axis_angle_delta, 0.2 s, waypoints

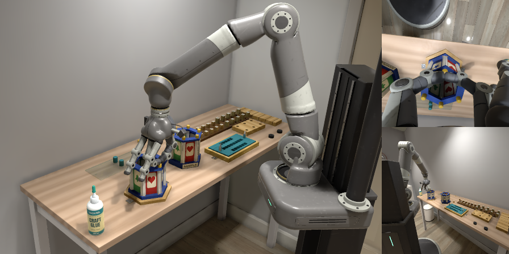R 500 -96 142, 0 0 -100, 68 73 0, 0, tips 0 -12 157, 30 114 165, 0 7 160, -30 117 164. Base. Camera 524 1062 788, -10 -91 -40, -100 9 4

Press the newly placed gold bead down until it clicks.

position: 0.0 0.0 -0.7; thumb: 0.0 0.9 -0.4; index: 0.0 -0.3 0.2; middle: 0.0 -1.4 -0.8; ring: 0.0 -0.4 0.3
base: 0.0 0.0 0.0
